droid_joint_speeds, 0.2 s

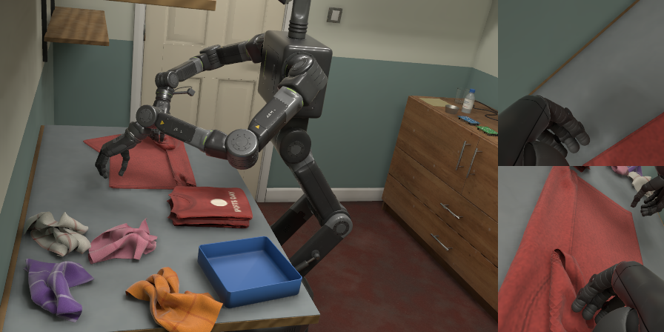R joints 56 53 -76 102 86 -48 -34, 420 -157 32, 1 0 -100, 28 96 0, 28, tips 15 25 125, 21 68 125, 4 68 125, -13 69 122, -27 71 110. L joints 47 30 -47 81 29 -68 37, 598 204 47, 0 0 -100, -100 0 0, 30, tips 15 -24 124, 21 -69 125, 4 -69 125, -12 -70 122, -28 -72 109. Torso joints 342. Base. Camera 608 1755 784, -26 -88 -40, -97 22 13

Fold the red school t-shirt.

[-0.04, 0.01, -0.01, 0.01, -0.02, 0.03, -0.01, 0.71, 0.000, 0.000, 0.000, 0.000, 0.000, 0.000, 0.000, 0.000, 0.000, 0.000, 0.000, 0.000, 0.000, 0.000, 0.000, 0.00, 0.00, 0.00, 0.00, 0.00, 0.00, 0.00, 0.69, 0.000, 0.000, 0.000, 0.000, 0.000, 0.000, 0.000, 0.000, 0.000, 0.000, 0.000, 0.000, 0.000, 0.000, 0.000, 0.000, 0.000, 0.000, 0.00]
